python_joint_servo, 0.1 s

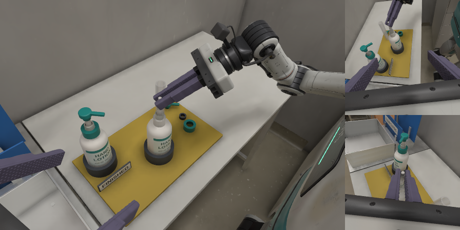R joints 53 24 -43 122 -127 78 16, 479 44 238, 46 68 -57, 83 -56 0, 11. L joints 14 79 20 109 131 -92 133, 368 294 323, 19 -75 -63, -98 -20 -5, 128. Torso joints 337. Base. Camera 196 332 627, 44 -52 -73, -73 -68 5
right.servo_j([0.917, 0.415, -0.749, 2.133, -2.212, 1.356, 0.285])
right.gripper.move(0.011)
left.servo_j([0.238, 1.370, 0.348, 1.903, 2.282, -1.599, 2.314])
left.gripper.move(0.128)
torso.move(0.337)
base.move(0.000, 0.000, 0.000)

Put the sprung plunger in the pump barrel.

right.servo_j([0.870, 0.430, -0.768, 2.133, -2.244, 1.313, 0.265])
right.gripper.move(0.000)
